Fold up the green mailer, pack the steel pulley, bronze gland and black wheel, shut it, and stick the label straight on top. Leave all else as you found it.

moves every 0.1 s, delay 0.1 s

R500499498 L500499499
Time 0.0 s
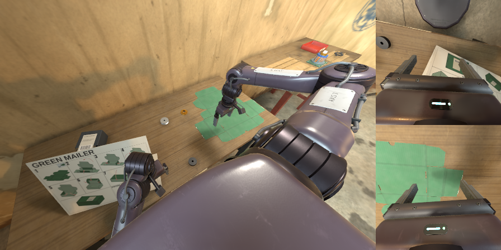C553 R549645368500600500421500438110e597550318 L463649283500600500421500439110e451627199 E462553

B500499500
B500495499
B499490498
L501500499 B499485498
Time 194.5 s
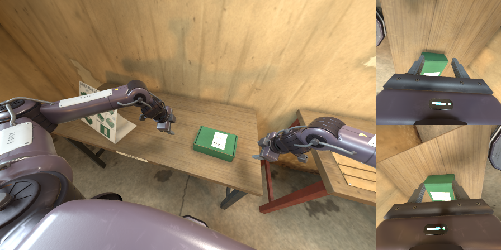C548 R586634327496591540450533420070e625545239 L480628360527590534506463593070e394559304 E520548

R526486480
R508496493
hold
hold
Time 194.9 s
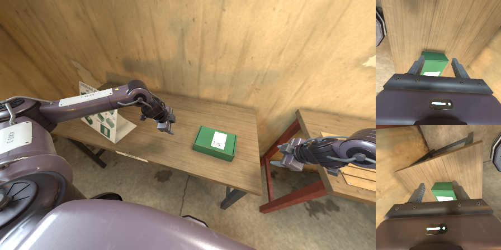C548 R598628319501589545446538425070e628545223 L480628360527590535506463593070e394559305 E520548

hold
hold
R500498498 L499498497
R500498498 L499498497
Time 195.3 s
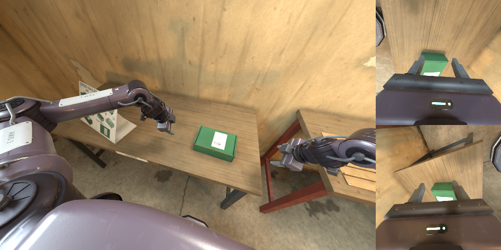C548 R598628318501590544447538424070e628545223 L480628360527590534506463593070e394559304 E520548

hold
hold
hold
hold
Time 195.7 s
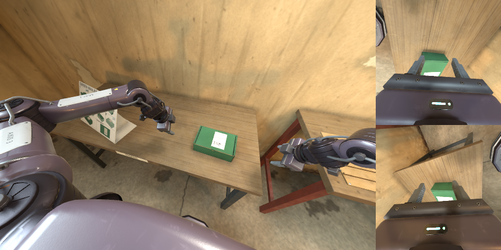C548 R598628318501590544446538424070e628545223 L480628360527590535506463593070e394559304 E520548

hold
hold
hold
hold
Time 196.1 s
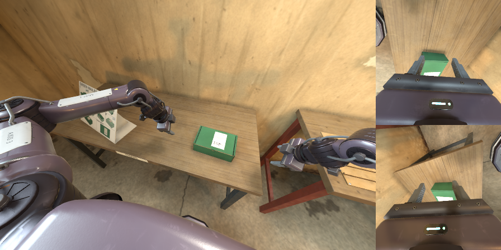C548 R598628318501590544446538424070e628545223 L480628360527590535506463593070e394559304 E520548

hold
hold
hold
hold
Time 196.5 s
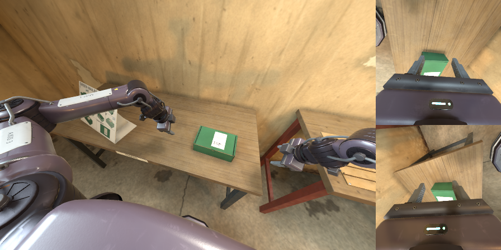C548 R598628318501590544446538424070e628545223 L480628360527590535506463593070e394559304 E520548

done
